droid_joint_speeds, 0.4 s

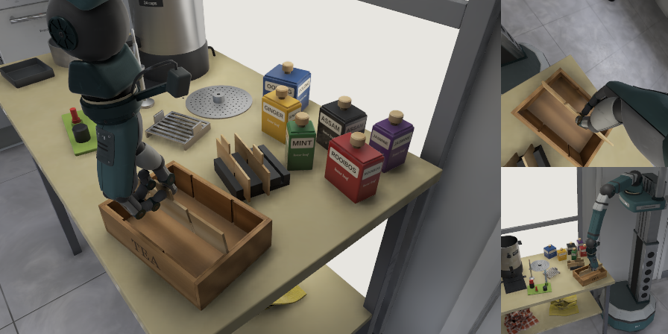R joints -37 84 74 25 -73, 454 261 108, 18 -59 -79, -30 73 -61, 0, tips 16 45 123, 18 56 109, 6 44 74. Torso joints 935. Camera 37 368 473, 68 -39 -62, -50 -87 -1

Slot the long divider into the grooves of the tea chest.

[0.02, 0.00, 0.01, -0.01, 0.00, 1.00, 0.000, 0.000, 0.000, 0.000, 0.000, 0.000, 0.000, 0.000, 0.000, 0.000]
